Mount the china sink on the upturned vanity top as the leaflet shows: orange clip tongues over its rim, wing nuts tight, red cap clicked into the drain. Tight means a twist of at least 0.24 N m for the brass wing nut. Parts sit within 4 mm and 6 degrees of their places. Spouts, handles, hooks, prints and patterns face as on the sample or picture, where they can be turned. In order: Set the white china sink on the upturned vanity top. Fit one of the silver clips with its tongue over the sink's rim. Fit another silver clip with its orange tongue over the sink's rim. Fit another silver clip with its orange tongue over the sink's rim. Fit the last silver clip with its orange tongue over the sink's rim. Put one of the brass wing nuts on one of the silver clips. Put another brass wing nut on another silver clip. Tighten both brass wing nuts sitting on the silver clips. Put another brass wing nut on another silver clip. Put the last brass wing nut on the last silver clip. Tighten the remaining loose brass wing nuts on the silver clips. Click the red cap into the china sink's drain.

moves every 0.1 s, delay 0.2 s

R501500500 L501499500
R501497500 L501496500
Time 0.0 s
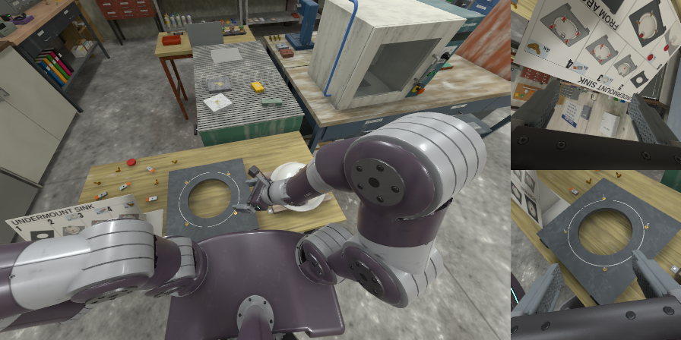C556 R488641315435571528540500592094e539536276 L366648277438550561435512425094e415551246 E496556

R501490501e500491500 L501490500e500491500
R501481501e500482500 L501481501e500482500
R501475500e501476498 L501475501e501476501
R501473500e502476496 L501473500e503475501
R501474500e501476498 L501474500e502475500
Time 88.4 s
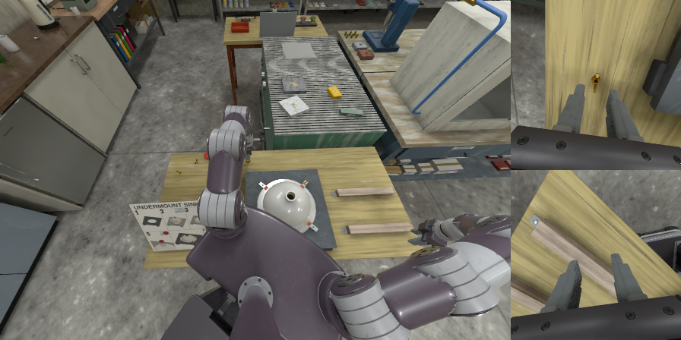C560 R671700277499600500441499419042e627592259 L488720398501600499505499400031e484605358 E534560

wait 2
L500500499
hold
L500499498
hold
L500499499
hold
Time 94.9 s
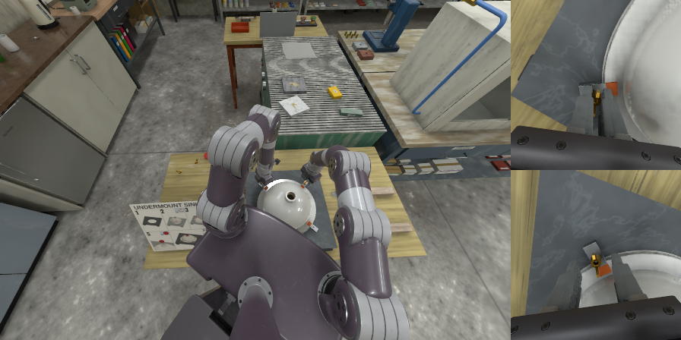C561 R569715351500600499552499414042e564602309 L511716350500600500552500415013e505590338 E534560

R501509498e502508501 L500503498e499505497
R500506499500500500460 L501504499e499506497
R500502499500500500460 L501505499
R500500499500500500460 L500506498
hold
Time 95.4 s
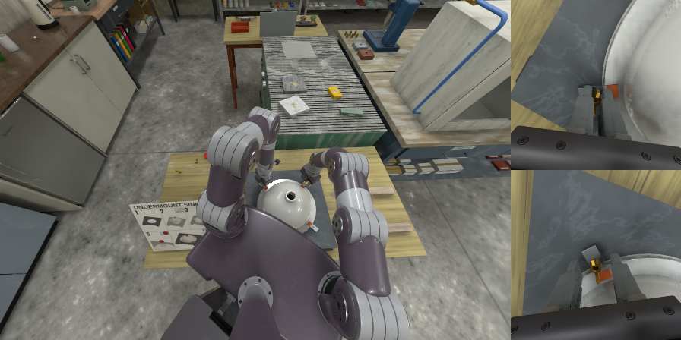C561 R569718351500600499552499414025e564604309 L511717350500600500552500415013e505590338 E534560

hold
hold
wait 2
R500499499500520500500 L500502499501521500500
R500499499500541500500 L500502499501543500500e501503501
R500499499500551500500e500500501 L500502499500554500500e498503497
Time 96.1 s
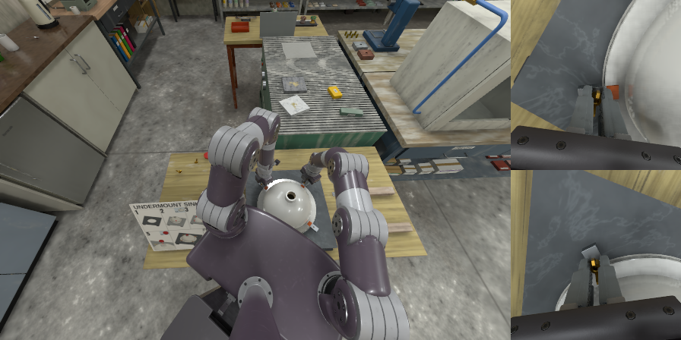C560 R569718351500600499552499414013e565605310 L511718350500600500552500415013e505592338 E534560

R501499498500551500500 L500502499500556500500e498504497
R501499498500551500500 L500502499500556500500e499503498
R501499498500552500500 L500502500500556500500e500503501
R501499498500552500500 L500501500500556500500e499502502
R500499498499551500500 L500501500500555500500e501503502
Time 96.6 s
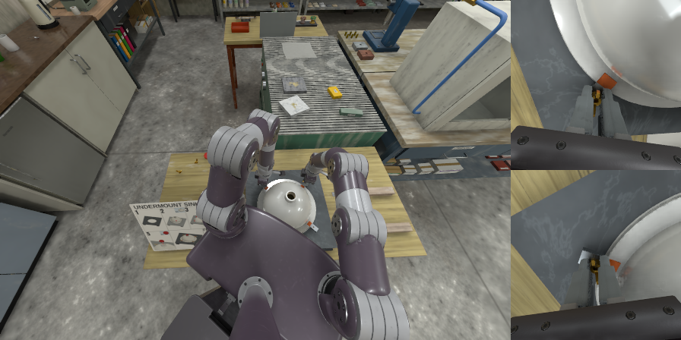C560 R569719351499600499472499404013e565605310 L511718350500600500468500405013e505592337 E534560

R500499498499551500500 L500501501500555500500e501503502
R500499498499551500500 L501501501500556500500e501503502
R500499498500552500500 L501501501500556500500e500503501
R500499497500552500500 L501501501500556500500
R500499497500551500500 L502501501501555499500e501502502
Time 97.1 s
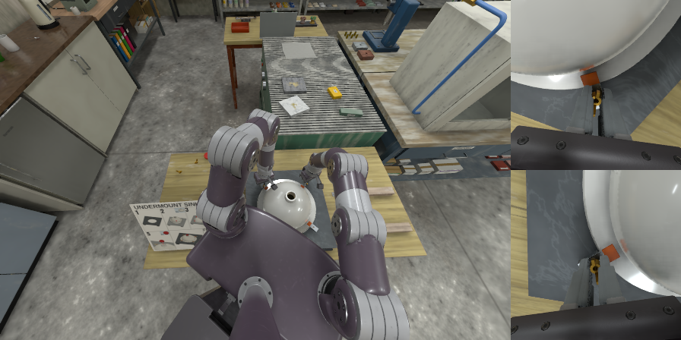C560 R569719352500600500410499456013e565606310 L510719350500600500406500465013e505592338 E534560

R500499497499551501500 L502501501501556499500e500502502
R499499497499551501500 L502501501500556499500e501503502
R499499498500552501500 L503501501500556500500
R499499498500552500500 L503501501501556499500
R499499498500551501500 L503501500501555499500
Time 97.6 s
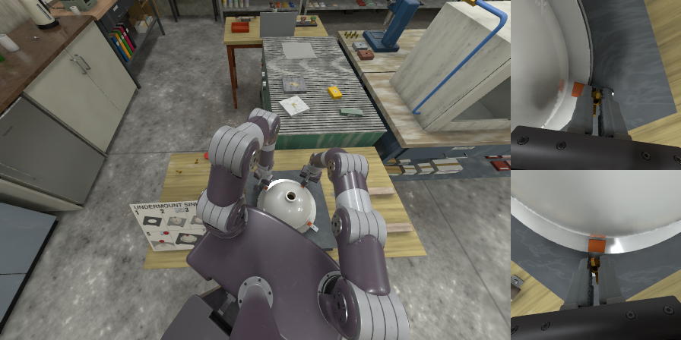C560 R570719351500600499415500553013e565606310 L510719349499600500425500566013e505592338 E534560

R499498498500551501500 L503501500501555499500
R499498498500551501500 L503501500500556499500
R499498498500552501500 L504501499500556499500
R499498498500552501500 L504501499500556499500
R499498498500552500500 L503501499501556498500
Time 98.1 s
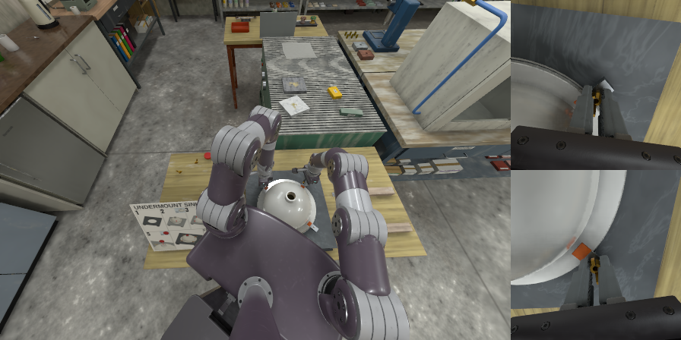C561 R570719351500600499491501600013e565605309 L510719350499600500514500599013e507592341 E534560

R499498498500551500500 L503501499500556498500
R499498499500551500500 L502500499500556499500
R499498499500551500500 L502500499500556499500
R499498499500552500500 L502500499500555499500
R499498499500548501529 L502500499500552499530
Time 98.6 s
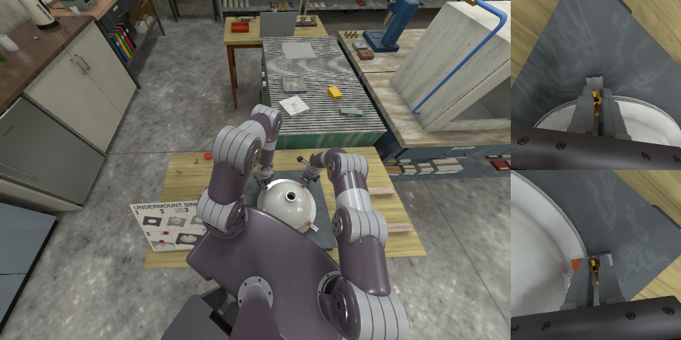C561 R570719351500600499574501567013e565606309 L510719350499600500590501543013e507592341 E534560

R500498499501531500500 L502500499500534499500
hold
R500499498500502500500 L500499498500502500500
R499499498500496500500 L500499498500496500500
R500499498500477500500 L500499498500477500500
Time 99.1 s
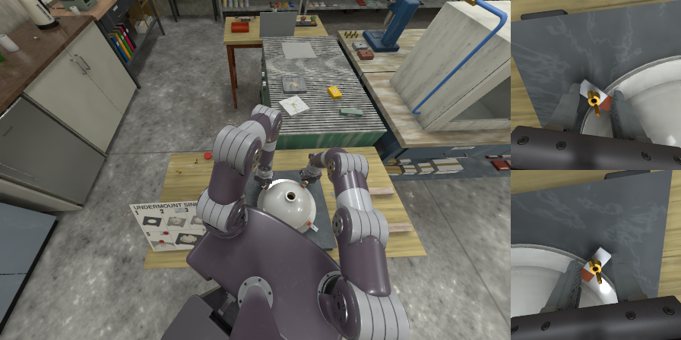C561 R569719351500600499600500509042e564605309 L511719350500600500597500476043e507592341 E534560

R500500498500455500500 L500499499500456500500
R500500499500444500500 L500499499501444500500
R500499499500442500500 L500500499501442500500
R500499499500442500500 L500499499500442500500
R500499499500442500500 L500499498500442500500
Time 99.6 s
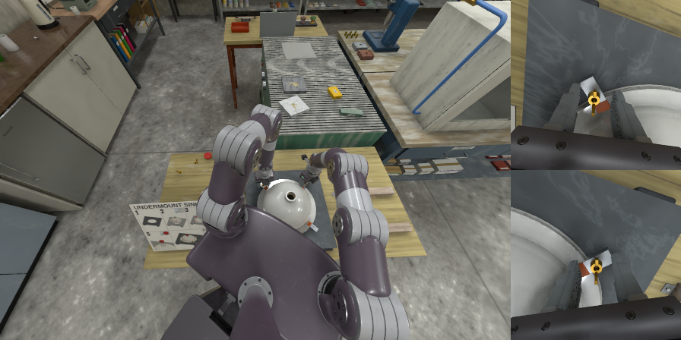C561 R569719351500600499582501558042e564605309 L511719350500600500596500527043e506592341 E534560

R500499499500441500500 L500499498500442500500
R501499499500441501500 L500499498500443500500
R501499498500442501500 L500499499500443500500
R500499498500442500500 L500500499500442500500
R500499498500442500500 L500500499500442500500
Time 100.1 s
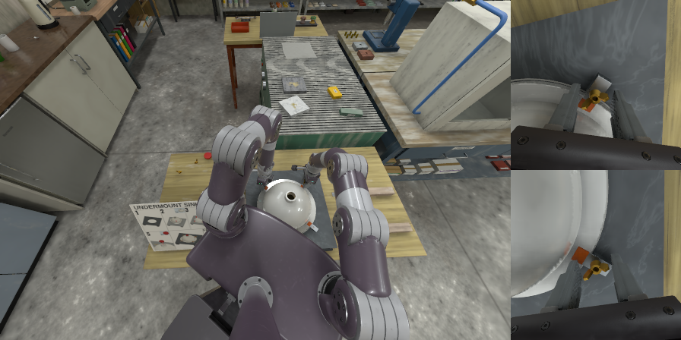C561 R569719351500600499491501600042e564606309 L511719350500600500524500597043e506592341 E534560

R500499499500442500500 L500499498500443500500
R500499499500442500500 L500499498500443500500
R500499499501441500500 L500499499500442500500
R500499499501441500500 L500499499500442500500
R501499499500442500500 L500499499500442500500
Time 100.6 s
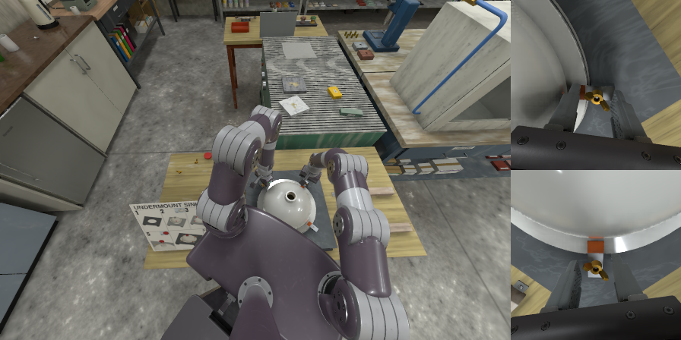C561 R569719351500600499409500542042e564606309 L511719350500600500428500570043e507592341 E534560

R500499498500442500500 L500499498500443500500e499500498
R500499498500442500500 L500499498500443500500e500500499
R500499498500442500500 L500499499500442500500
R500499499500442500500 L500499499500442500500
R500500499500441500500 L500499499500442500500
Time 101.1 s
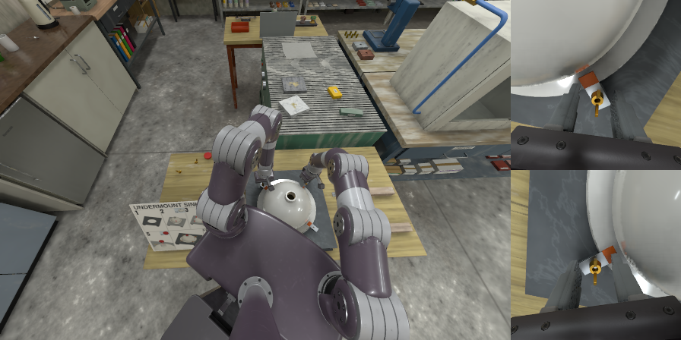C561 R569719351499600499413499451042e564605309 L511719350500600500401500483043e507592341 E534560

R500499499501441500500 L500499499501443500500
R500499498501442500500 L500499498501443500500
R501498498500442500500 L500499498500442500500
R501499498500442500500 L499499498500442500500
R500499499500442500500 L499499499500443500500
